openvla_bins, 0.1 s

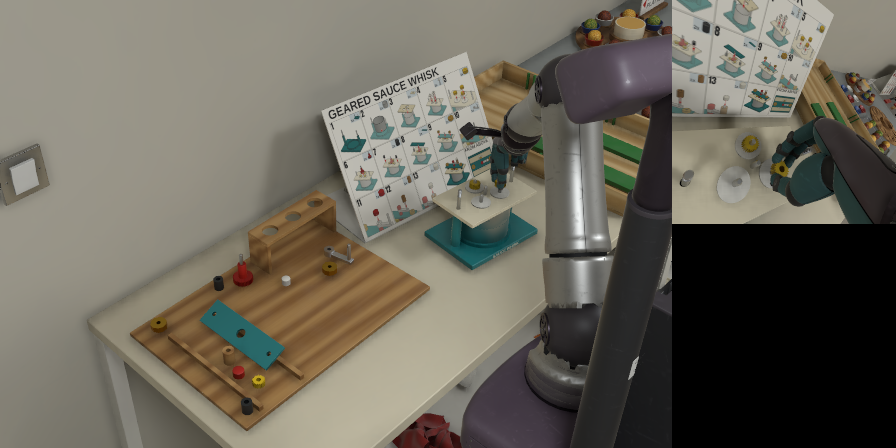R 343 -93 1893, 1 80 61, 5 -61 79, 12, tips 15 32 124, 24 57 126, 6 61 125, -10 43 56, -22 42 51. Base. Camera 1248, -1 -79 -62

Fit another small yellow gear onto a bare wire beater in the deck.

128 130 129 128 128 128 0 128 128 128 128 128 128 128 128 128 128 128 128 128 128 128 128 128 128
